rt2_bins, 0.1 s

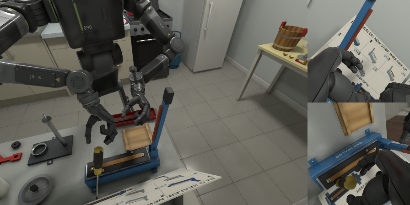R 495 -185 181, 49 -53 -69, 11 82 -56, 49, tips 15 15 124, 24 79 125, 7 79 125, -10 40 66, -22 39 60. L 492 -50 217, 46 -87 -17, -88 -47 0, 48, tips 15 -15 124, 23 -78 125, 6 -79 125, -10 -40 66, -21 -39 60. Base. Camera 877 -176 659, -63 38 -68, 52 85 -1

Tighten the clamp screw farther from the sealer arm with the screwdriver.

0 131 126 124 128 128 128 154 128 134 127 128 125 127 128 125 127 128 128 127 129 128 126 128 128 128 128 128 128 128 128 128 128 128 128 128 128 128 128 128 128 128 128 128 128 128 128 128
